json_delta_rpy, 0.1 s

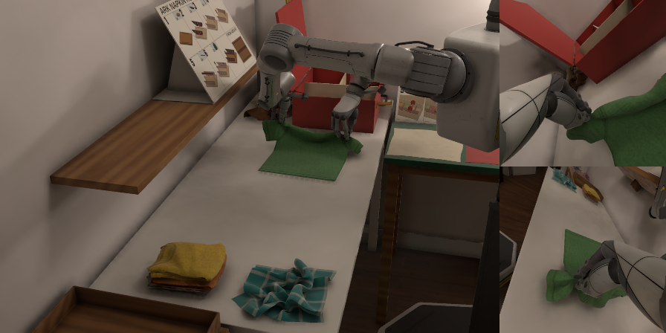R 576 -18 66, 0 0 -100, -9 100 0, 0, tips 17 41 134, 26 54 136, 6 55 136, -11 52 131. L 779 110 108, 21 1 -98, -70 70 -15, 0, tips 17 -43 135, 26 -55 136, 9 -55 136, -11 -51 131. Base. Camera -706 1358 888, 72 -53 -45, -61 -79 -4

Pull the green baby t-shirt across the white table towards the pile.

{"right": {"position": {"x": -3.2, "y": 1.6, "z": 6.8}, "rotation": {"roll": -0.2, "pitch": 0.1, "yaw": 1.0}}, "left": {"position": {"x": -1.5, "y": 1.7, "z": 3.9}, "rotation": {"roll": -0.1, "pitch": -0.1, "yaw": 0.0}}}
